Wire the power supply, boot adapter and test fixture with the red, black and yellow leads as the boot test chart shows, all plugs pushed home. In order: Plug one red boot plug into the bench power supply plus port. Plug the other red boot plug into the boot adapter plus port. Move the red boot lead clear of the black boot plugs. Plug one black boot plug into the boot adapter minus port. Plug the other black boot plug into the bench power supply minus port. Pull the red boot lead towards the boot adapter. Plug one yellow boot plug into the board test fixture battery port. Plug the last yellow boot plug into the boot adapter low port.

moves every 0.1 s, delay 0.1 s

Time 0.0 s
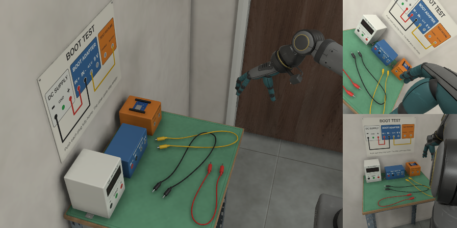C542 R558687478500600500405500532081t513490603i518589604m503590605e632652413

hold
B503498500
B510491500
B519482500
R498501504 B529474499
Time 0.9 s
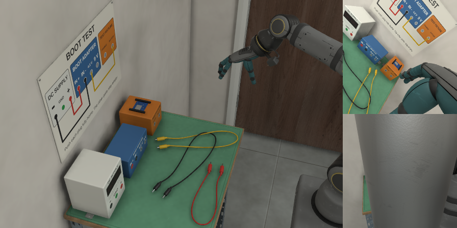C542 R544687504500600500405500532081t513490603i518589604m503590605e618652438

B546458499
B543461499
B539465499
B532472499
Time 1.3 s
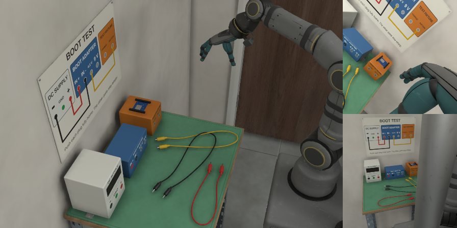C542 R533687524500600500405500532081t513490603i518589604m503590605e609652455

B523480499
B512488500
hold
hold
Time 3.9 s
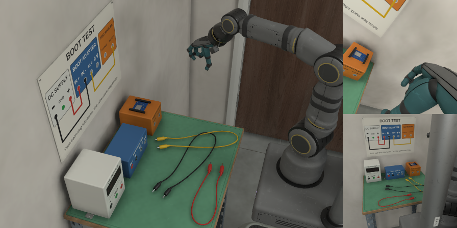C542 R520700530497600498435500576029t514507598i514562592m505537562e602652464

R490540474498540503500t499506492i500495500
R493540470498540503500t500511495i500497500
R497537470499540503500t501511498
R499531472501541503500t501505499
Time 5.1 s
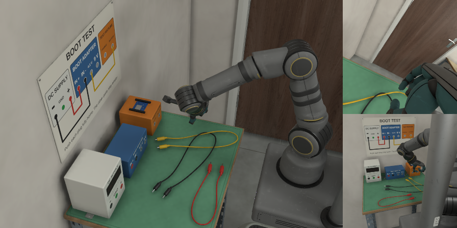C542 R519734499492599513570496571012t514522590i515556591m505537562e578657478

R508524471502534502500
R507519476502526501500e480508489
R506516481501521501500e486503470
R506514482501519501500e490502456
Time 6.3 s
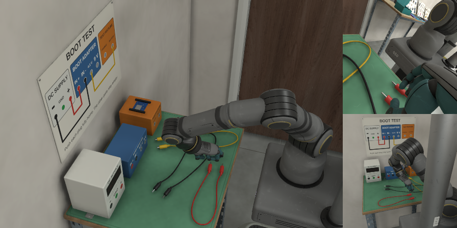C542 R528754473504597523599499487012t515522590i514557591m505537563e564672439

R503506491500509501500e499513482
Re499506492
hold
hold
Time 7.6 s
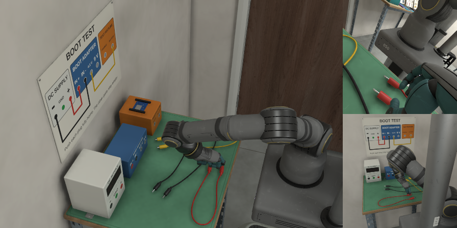C542 R528756471505597522598500479012t515522590i514557591m505537563e563676434

R501516508e493516490
R501516507t500502500i500498500e494515491
R501514505t500503499i501497499m500500499
R500512503t500501500i500498500
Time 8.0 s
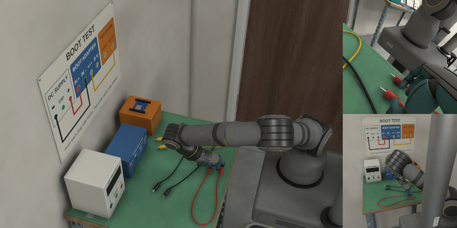C542 R529761473505597522598500479011t515523590i515556591m505537563e560681431

Rt500503499i500497499
R500503501t500500501i500500501
Rm500500501
Rt500501501i500498501
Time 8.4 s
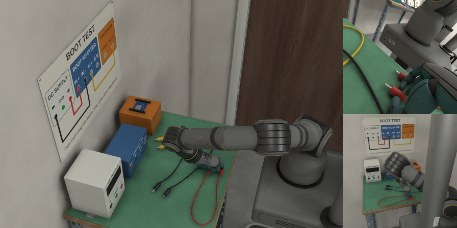C542 R529764473505597522598500479008t515525590i515554591m505537562e560682431

Rt500504500i500495500
Ri500495500
Rt500503500i501495500
Rt500501498i501496498
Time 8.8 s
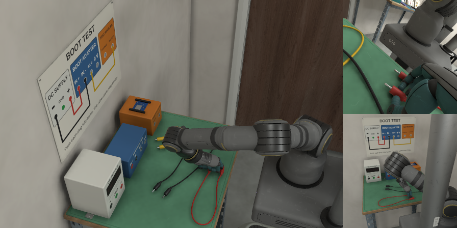C542 R529764473505597522598500479004t515527591i515551592m505536563e560682431

Rt501510493i502488492m500500498
Rt502519488i504482486m500500497
Rt503521487i505481486
Rt503521487i505481486m500500497
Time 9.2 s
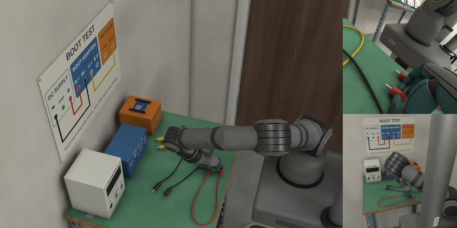C542 R529764473505597522598500479001t515529589i516548590m505537560e560682431

hold
Rm500500497
Ri505480486
hold
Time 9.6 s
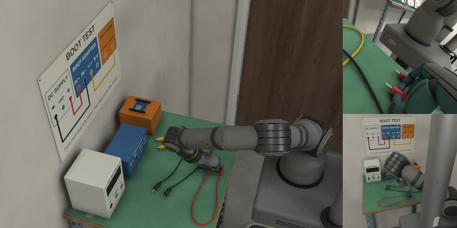C542 R529764473505597522598500479000t515530589i515548591m505537557e560682431

Rm500500498
R500499501
R499492500
R498485500500499500500i505480485m500500498
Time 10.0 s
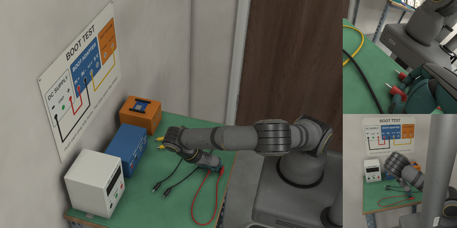C542 R529763473505597522598500479000t515529589i515548591m505537555e560682431

R493481497499494502500
R488483493499488504500
R479485487499480507500m500501499
R471486482498473509500
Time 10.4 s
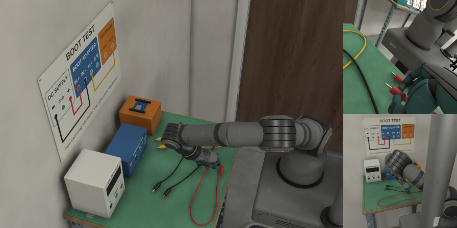C542 R526757472500598522599503488000t515529589i515548591m505537553e562679431

R465486479498468511500
R463486478497466512500
R462488478497466512500
R462491478497466512500
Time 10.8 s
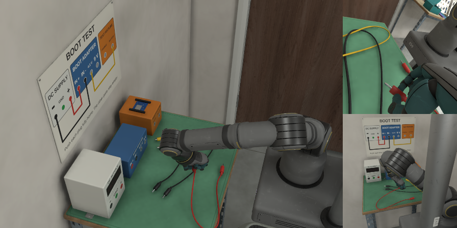C542 R511752463477596513593518532001t515529589i515548591m505538553e569675429

R462494479495466511500
R461497479493465510500
R461500480491465508500
R460502480490465508500
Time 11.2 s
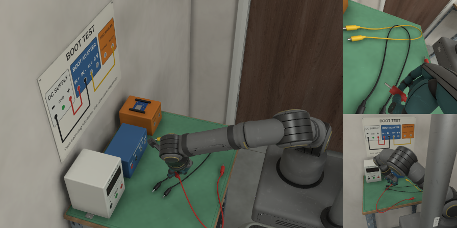C542 R498751456464593496573530562001t515529589i515548591m505538553e571674430

R460505480490466507500
R460506481490467507500
R463507484491470507500
R468506487492474506500
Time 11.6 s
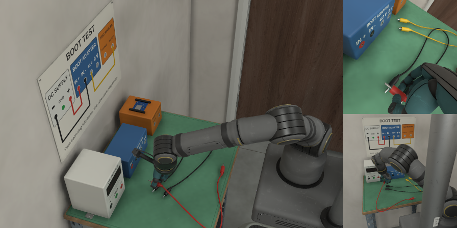C542 R482753446464588468535545582001t515529589i515548591m505538553e566674434

R474507494494483504500
R479507499496491502500
R486505502
hold
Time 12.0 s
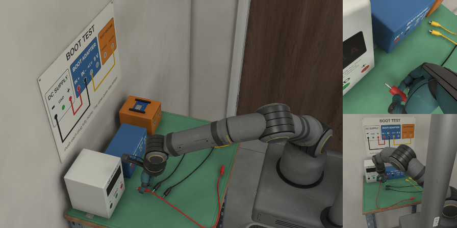C542 R474755444468585458520550584001t515529589i515548591m505538553e561676437

hold
hold
R496500502500503500500
R491500502500505500500
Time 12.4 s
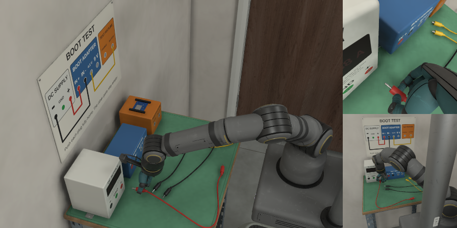C542 R473755445467584458521550584001t515529589i515548591m505538553e560677437

R488500502500506499500
R488499502499506499500
R488499503499504499500
R489499504
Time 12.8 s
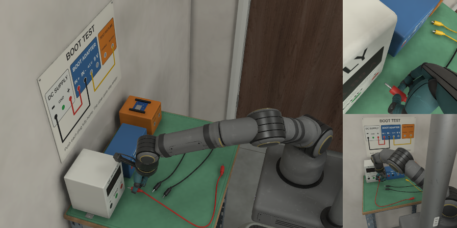C542 R469755445465585460527550582001t515529589i515548591m505538553e556681437

R491500504
R492500503
R493500503
R494499503
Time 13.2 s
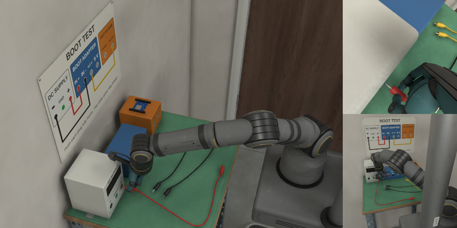C542 R466755446465585460527550582001t515529589i515548591m505538553e553683439

R492499503
R491499502
R489499503
R487498503
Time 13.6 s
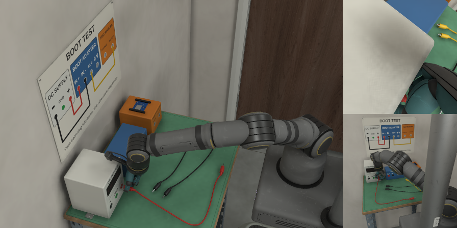C542 R463755447466585460528550582001t515530589i515548591m505538553e551685440

R489498503
R490498502
hold
R495498500500500501500
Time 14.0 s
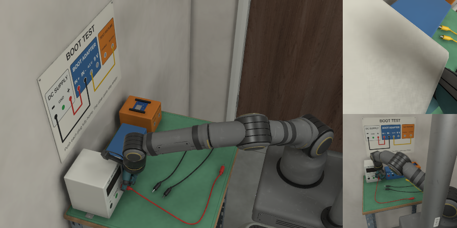C542 R461755447466585460528550582000t514530589i515548591m505538553e549687441

hold
hold
R499499501
R502500502
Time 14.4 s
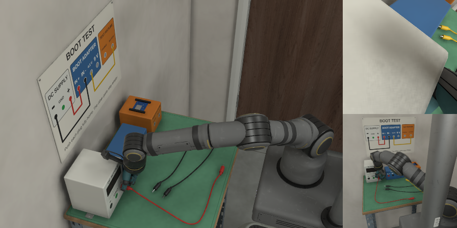C542 R461755447465585460528550582000t514530589i515548591m505538553e549687441

hold
Rt502516491i503484489
R499499502t500506497i501494497
Rt499500500i499500500
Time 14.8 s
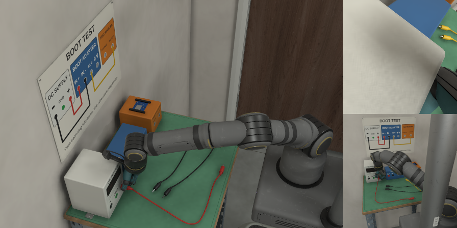C542 R462755447465584460528550582001t515529590i516548592m505538553e550686440

R499500501t500499500i500501500
Rt500498500i500501500
Rt500498499i500502499
Rt500495501i499505500m500500501
Rt500495501i499506500m500499505
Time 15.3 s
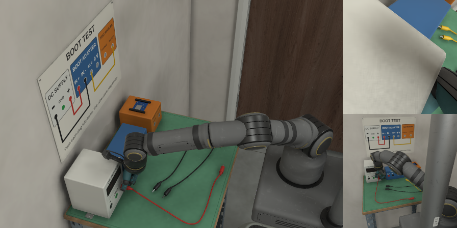C542 R462755447465585460528550582005t514527589i515551592m505538553e550686440

Rt501497501i500503500m500500505
Rt501500500i500501500m500500505
R501498501t500499500i500501500m500500505
R508492503
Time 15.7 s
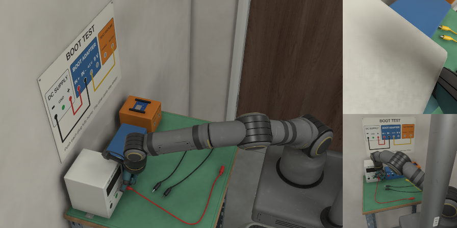C542 R462755447465585460528550582011t515523590i515556592m505537558e550686440

R516486505500501499500
R527483507502506498500m500500501e521480491
R536485509504513497500m500500501
R546489511506524495500
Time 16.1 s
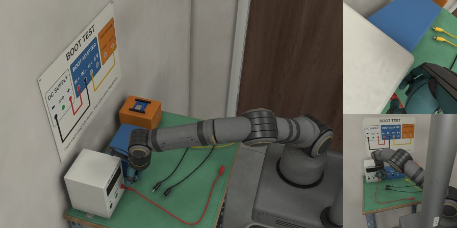C542 R466752449465585461530550582012t514522590i514557592m505537562e554681439

R554493514508532493500
R559496516510537491500
R562498517511538491500
R563500517511537491500
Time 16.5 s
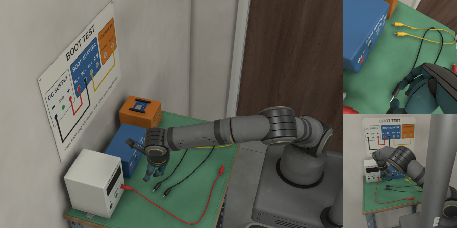C542 R487749454461591485564538567012t514522590i514557592m505537562e566674432

R563503517510536491500
R558505517507536489500
R553507516504538487500e502503495
R550508516503540486500e495507495
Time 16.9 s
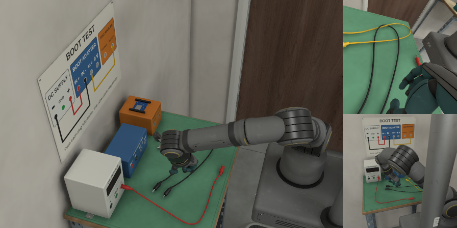C542 R509750460470595510590524535012t514522590i514557592m505537562e572673430

R550509516502540486500e493512491
R549509516502538486500e493516488
R546510515501534488500e493517488
R538508512501528490500e493512493
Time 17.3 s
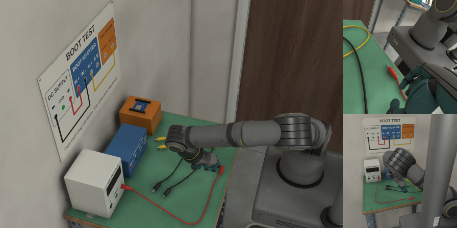C542 R525753465491597520599510495012t514522590i514557592m505537562e570676428

R528506509501520493500e494506498
R516503506500512495500e496503500
hold
R502500502
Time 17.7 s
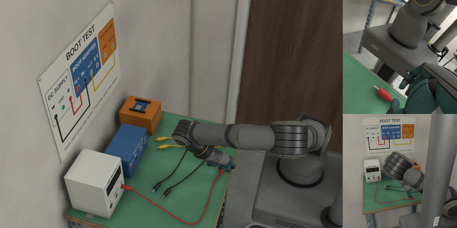C542 R537755468506597522595501468012t514522590i514557592m505537562e568679426

R501500501500500500500
R500500501
R500501501
R501506504
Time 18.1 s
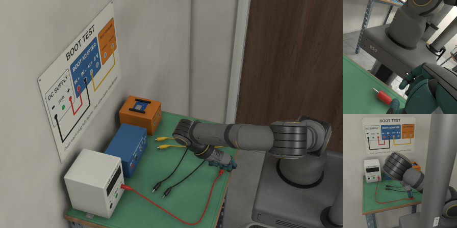C542 R537755468507597521594500466012t514522590i514557592m505537562e568679426

R502512507
R503515508
R502515507t500502500i500498500
R502514505t500503499i500497499
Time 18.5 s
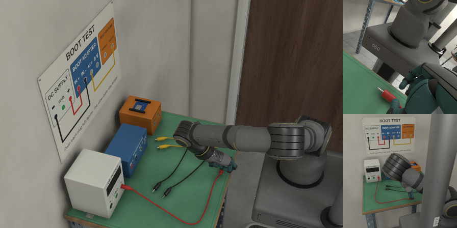C542 R538760470507597521594500466012t514522590i514557592m505537562e566681426

R501512503t500502500i500498500
R500508502t500503499i500497499
Rt500500501i500501500
Ri500501500
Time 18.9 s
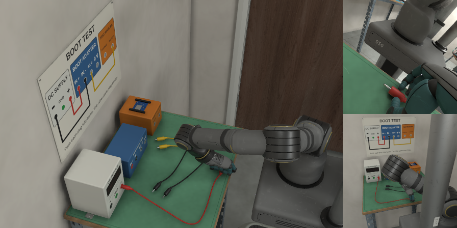C542 R539764471508597521594500466008t514525590i515554591m505537562e564682426

Rt500501501i500498501
Rt500504500i500495500
hold
Ri501495500
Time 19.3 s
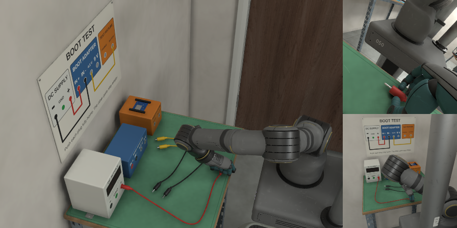C542 R538764471507597521594500466005t514527591i515552592m505537562e564682426

Rt500497500i500499500
Rt501506496i502492496m500500499
Rt502516490i503485489m500500497
Rt503522486i504481485
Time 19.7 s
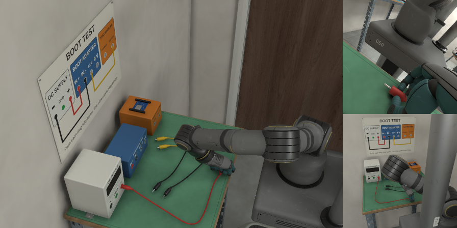C542 R538764471507597521594500466002t514528589i516548590m505537561e564682426

Rt503520488i503482487m500500497
Rt504521488i504481487m500500497
Rt504520488
Rm500500497
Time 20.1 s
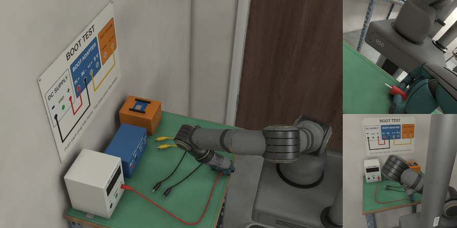C542 R538764471507597521594500466000t514529589i516548590m505537557e564682426

hold
hold
R500492500m500500498
R498484500500499500500
R493481499500494502500
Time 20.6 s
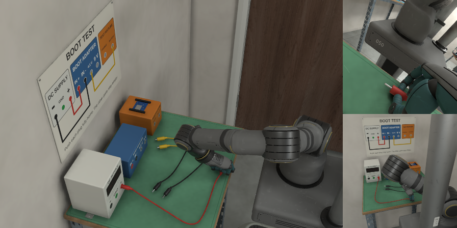C542 R538762471507597521594500466000t514530589i515548591m505537554e565681426

R487482499500488504500m500501498
R477485497499480507500
R469485495499473509500
R463486494499469511500
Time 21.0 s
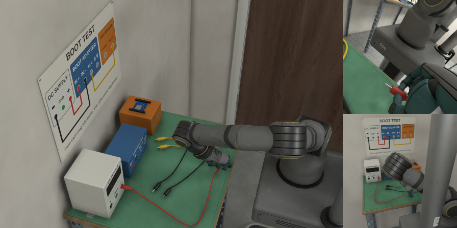C542 R533756470498598521598506483001t514530589i515548591m505538552e569678426

R460487494500466512500
R459489494500466512500
R458491494499465512500
R458494495496465512500
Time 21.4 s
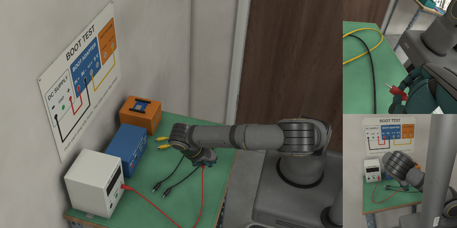C542 R518752468476596516595520523001t514530589i515548591m505538552e573676426

R458496496494465511500
R458500496492466510500
R457503497491466509500
R457505497491466509500
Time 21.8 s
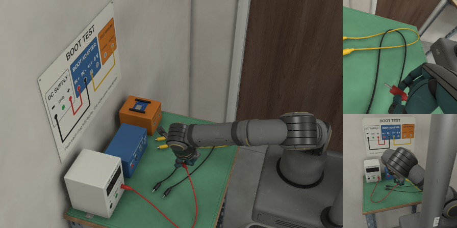C542 R504751465463593498577532555001t514530589i515548591m505538552e573673428

R458506497491466509500
R462506498492469508500
R467506499493474507500
R473507502495483505500
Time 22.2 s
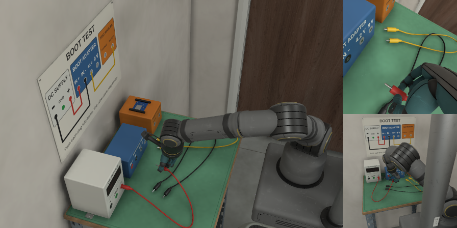C542 R487753463461587470542546578001t514530589i515548591m505538552e566672436

R478507504
R486505504
hold
hold
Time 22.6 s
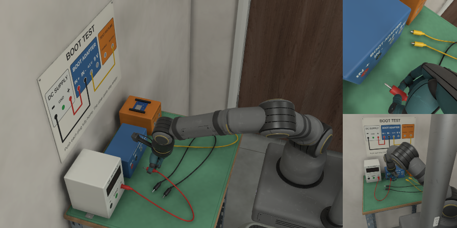C542 R480755464462585463532550581001t514530589i515548591m505538552e562674438

hold
R496500501499500499500
R492501502499500498500
R488501503498500497500
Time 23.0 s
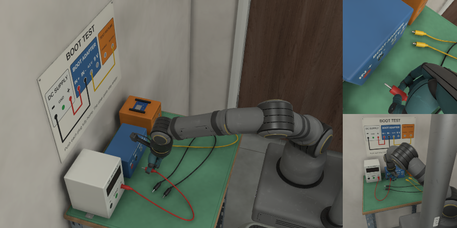C542 R479755464462585462532550580001t514530589i515548591m505538552e561675439

R488501504498499497500
R488500504
R489500504
R491500504500500500500
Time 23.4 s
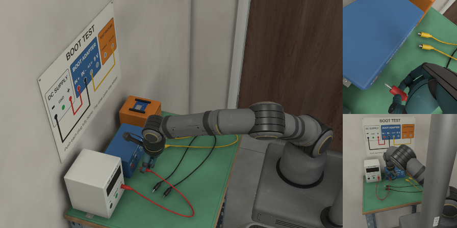C542 R474755465465585461533550580001t514530589i515548591m505538552e556678441

R493500503
R494500503
R493499503
R492499503
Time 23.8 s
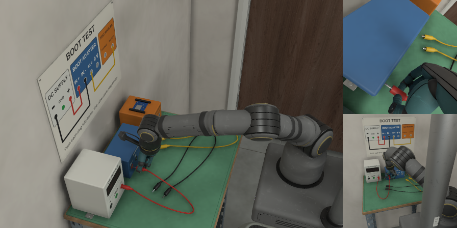C542 R472756466465585461533550580001t514530589i515548591m505538552e555679441

R490499503
R489499503
R487499503
R489498502
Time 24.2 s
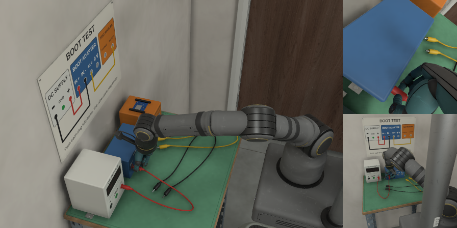C542 R469756466465585461533550580001t514530589i515548591m505538552e552681443

R490498501
hold
hold
R495499500t505519489i505480484
hold
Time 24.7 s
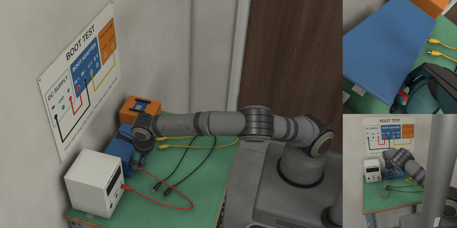C542 R468755467465585461534550579000t513530589i515549591m505538552e551683443

hold
R499499501
R502500501
hold
R500500502t504515492i504484489
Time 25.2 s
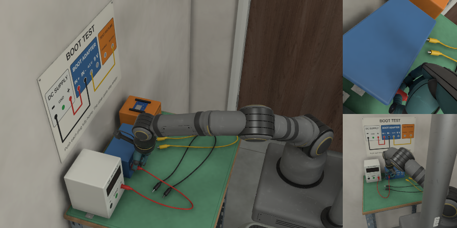C542 R469755467465585461533551580001t514530589i515548591m505538552e552682443

Rt501505498i501494498
Rt499500500i500500501
R499500501t499499500i500501500
Rt500499499i500502499
Rt500498499i500502499
Rt500496500i499504499
